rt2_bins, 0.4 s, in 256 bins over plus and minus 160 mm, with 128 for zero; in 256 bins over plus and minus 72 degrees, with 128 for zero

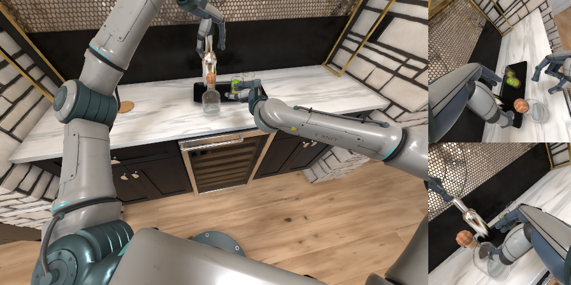R 617 70 169, 37 87 -32, 92 -39 0, 45, tips 15 17 122, 24 77 123, 6 78 123, -8 32 78, -18 33 71. L 639 156 295, 11 4 -99, -84 54 -7, 70, tips 15 -5 122, 24 -90 123, 6 -90 123, -9 -31 79, -18 -32 70. Camera 123 19 477, 60 15 -79, 24 -97 0

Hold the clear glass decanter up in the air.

0 130 147 127 128 128 128 133 128 128 128 128 128 128 128 128 128 128 128 128 128 128 128 133 132 132 121 135 129 61 128 128 128 128 128 128 128 128 128 128 128 128 128 128 128
